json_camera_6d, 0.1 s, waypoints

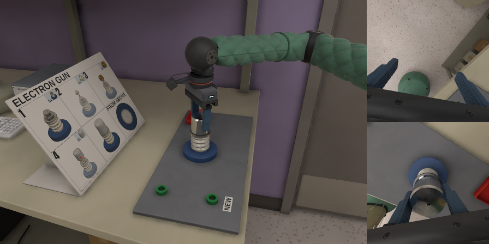R 51 0 876, 2 87 50, -44 -44 78, 55. L -274 117 295, 2 87 49, -10 -49 87, 110. Camera 557, -2 -87 -49
{"right": {"position": [0.051, 0.000, 0.876], "rotation": [-0.898, 0.232, -0.375, -0.440, -0.438, 0.783], "gripper": 0.055}, "left": {"position": [-0.274, 0.117, 0.295], "rotation": [-0.995, 0.067, -0.081, -0.103, -0.488, 0.867], "gripper": 0.110}}

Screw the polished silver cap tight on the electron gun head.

{"right": {"position": [0.051, -0.001, 0.876], "rotation": [-0.892, -0.209, 0.401, 0.452, -0.448, 0.772], "gripper": 0.045}, "left": {"position": [-0.274, 0.117, 0.295], "rotation": [-0.995, 0.066, -0.081, -0.103, -0.489, 0.866], "gripper": 0.110}}
